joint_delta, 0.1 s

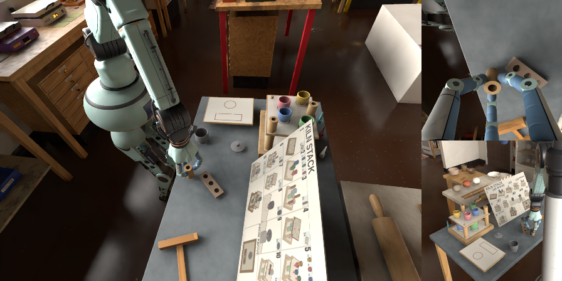R joints 42 42 107 7 29 -7, 347 -332 60, -1 0 -100, 76 -66 -1, 24, tips 0 -18 147, 18 11 146, -18 11 147. Torso joints 312. Base. Camera 559 -726 705, -18 62 -76, 98 18 -9

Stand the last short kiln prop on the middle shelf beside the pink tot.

R472469504491526539485t500506497i493496497m509494496 B500500500
